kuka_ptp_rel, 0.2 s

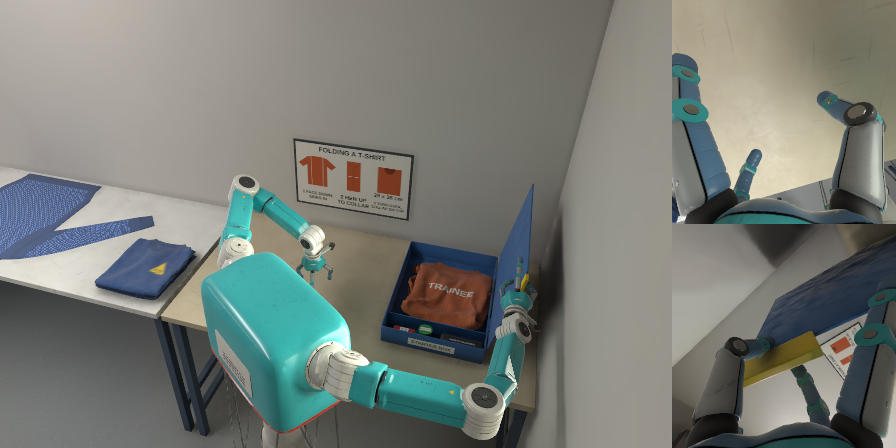R joints 62 73 -61 89 40 6 -47, 664 -302 384, 83 56 0, -56 82 -11, 27, tips 0 -22 124, 100 0 105, 0 19 123, -100 0 105. L joints 79 78 -92 132 -107 74 33, 362 323 140, 13 15 -98, 75 -66 0, 88, tips 0 53 123, 96 0 108, 0 -48 123, -96 0 108. Torso joints 485. Base. Camera -486 -946 1456, 49 65 -58, 80 -60 -1

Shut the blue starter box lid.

R: PTP_REL {A1 -0.84, A2 0.88, A3 1.89, A4 3.01, A5 -1.03, A6 -2.15, A7 -1.65}
R: GRIP(15.1)
R: SET_thumb({thumb_x 0.0, thumb_y 8.8, thumb_z -1.2})
L: GRIP(87.7)
